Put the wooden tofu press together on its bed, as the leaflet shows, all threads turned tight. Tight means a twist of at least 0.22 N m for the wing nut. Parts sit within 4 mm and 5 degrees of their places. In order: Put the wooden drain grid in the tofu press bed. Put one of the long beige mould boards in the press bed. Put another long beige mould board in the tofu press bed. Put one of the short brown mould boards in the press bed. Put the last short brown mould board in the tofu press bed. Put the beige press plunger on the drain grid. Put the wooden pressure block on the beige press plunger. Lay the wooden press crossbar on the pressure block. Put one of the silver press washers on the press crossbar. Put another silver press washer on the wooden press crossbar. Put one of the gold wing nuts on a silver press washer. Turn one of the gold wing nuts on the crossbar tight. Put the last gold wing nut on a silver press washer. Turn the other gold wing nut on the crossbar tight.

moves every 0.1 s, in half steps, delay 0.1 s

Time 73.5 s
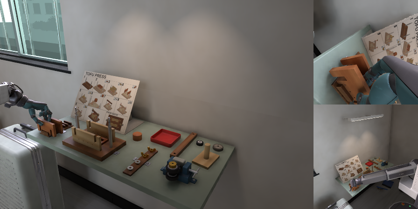C520 R352628518543587475551500586022t515529622i524566623m506566623r491531578l482532570e329577482

hold
Rt500502500i500498500m500499500
Rt500506500m500496501
hold
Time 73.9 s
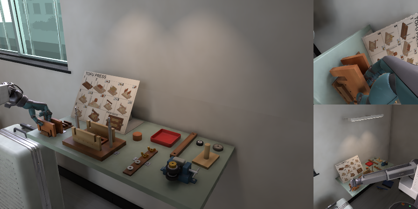C520 R352628518542587475551500586020t515530622i524565623m506566623r491531578l482532570e329577481

Rt500505500i500497500m500495500
Rt500505500i500496500m500494500
Rm500494500
Rt500500499i500496500m500497500
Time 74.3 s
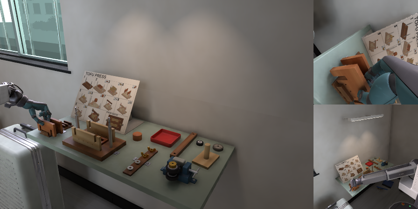C520 R352628518542587475551500586010t515535623i524561623m506560624r491531578l482532570e329577481

Rt500500499i500496499m500500499
Ri500495499
Rt501506499i500499500m500496499
Rt501512497i499498500m500493498r500499497l501500498
